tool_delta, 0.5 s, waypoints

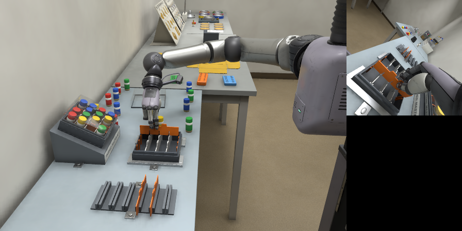R -60 459 883, 1 100 -9, -11 -9 -99, 0, tips 12 34 104, 20 45 105, 6 45 105, -8 34 48. Base. Camera 533, 0 43 90, 100 0 0

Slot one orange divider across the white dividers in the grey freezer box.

R501497524500501501500t501509497i499497499m500496498r500500500
